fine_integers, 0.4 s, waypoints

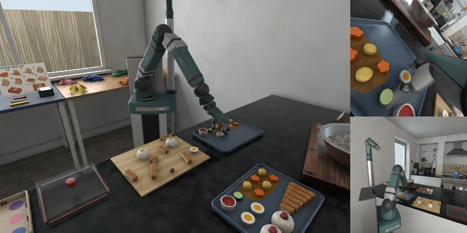R 439 402 29, 1 -2 -100, 68 73 0, 25, tips 15 19 124, 16 75 125, 6 44 72. Base. Camera 1297 139 523, -91 4 -42, 5 100 -1
43865,40194,2916,11502,29043,-158,2510,1535,1911,12430,1560,7471,12510,647,4372,7200,0,0,0

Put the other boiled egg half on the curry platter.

44633,39196,6138,11881,28892,-169,2559,1549,1857,12431,1560,7571,12510,648,4369,7377,6,1,6
